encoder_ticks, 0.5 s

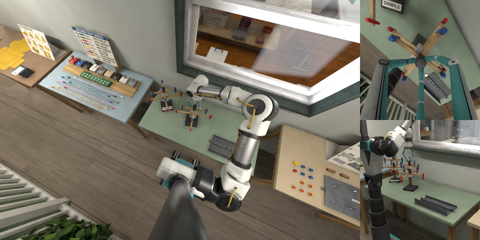R joints 128 -1 -127 97 130 -56 143, 520 95 313, 0 0 -100, 34 -94 0, 26, tips 0 -18 197, 21 9 199, -12 11 197. Torso joints 423. Base. Camera 37 19 1180, 35 15 -92, 39 -92 0
3502,2035,607,3157,3530,1408,3678,26,0,-18,197,21,9,199,-12,11,197,423,0,0,2048

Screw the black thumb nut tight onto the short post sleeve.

3547,1987,546,3139,3631,1453,3985,41,1,12,185,-35,-5,172,25,-21,172,423,0,0,2048
